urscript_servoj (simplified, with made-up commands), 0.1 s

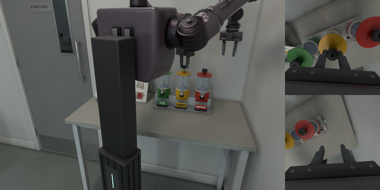R joints 129 30 -132 81 -77 36 132, 562 -251 1260, -1 0 -100, 0 -100 0, 45. L joints 109 4 -116 72 -72 25 151, 550 6 1154, 1 0 -100, -11 -99 0, 31. Torso joints 912. Base. Camera -624 -512 1491, 74 54 -39, 59 -81 -2
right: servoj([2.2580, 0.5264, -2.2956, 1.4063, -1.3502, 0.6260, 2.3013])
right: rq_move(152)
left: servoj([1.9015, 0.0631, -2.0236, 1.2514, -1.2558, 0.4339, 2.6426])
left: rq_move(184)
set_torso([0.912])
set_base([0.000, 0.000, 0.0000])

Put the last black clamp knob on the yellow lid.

left: servoj([1.8984, 0.0466, -2.0322, 1.2240, -1.2629, 0.4494, 2.6288])
left: rq_move(255)
set_base([0.000, 0.000, 0.0004])
